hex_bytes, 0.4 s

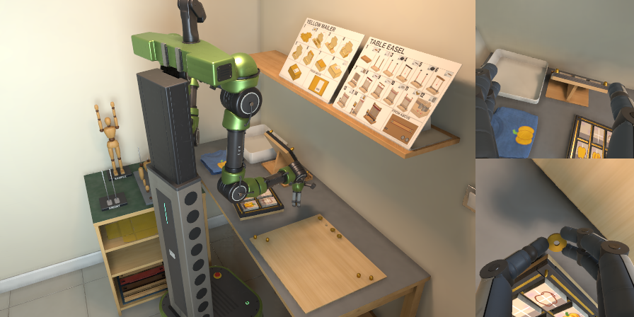R 255 1184 1591, 1 100 -1, -28 -1 -96, 13, tips 0 -15 145, 12 15 147, -12 15 146. L -54 752 2036, 74 55 38, 52 -11 -85, 126, tips 0 75 145, 12 -74 147, -12 -74 147. Base. Camera 1268, -2 50 87, 100 3 0

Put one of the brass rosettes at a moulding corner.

5626FB8387FF7F9655FFF800800800800800800800800800800800800800800800000800800800800800800800800800800800800
